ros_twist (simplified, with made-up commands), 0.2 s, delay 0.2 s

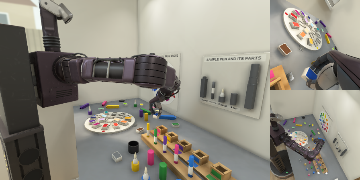R 409 -320 82, 20 -2 -98, 5 100 -1, 19, tips 12 21 104, 21 53 106, 5 54 105, -9 34 48, -18 35 43. Base. Camera -186 -688 349, 74 64 -19, 65 -76 -1

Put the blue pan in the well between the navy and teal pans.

twist: {linear: {x: -0.052, y: 0.155, z: -0.002}, angular: {x: -0.02, y: -0.02, z: 0.73}}
gripper: {position: 0.005}
thumb: {thumb_x: 0.000, thumb_y: 0.000, thumb_z: 0.000}
index: {index_x: 0.000, index_y: 0.000, index_z: 0.000}
middle: {middle_x: 0.000, middle_y: 0.000, middle_z: 0.000}
ring: {ring_x: 0.000, ring_y: 0.000, ring_z: 0.000}
little: {little_x: 0.000, little_y: 0.000, little_z: 0.000}
cmd_vel: {linear: {x: 0.000, y: 0.000}, angular: {z: 0.00}}
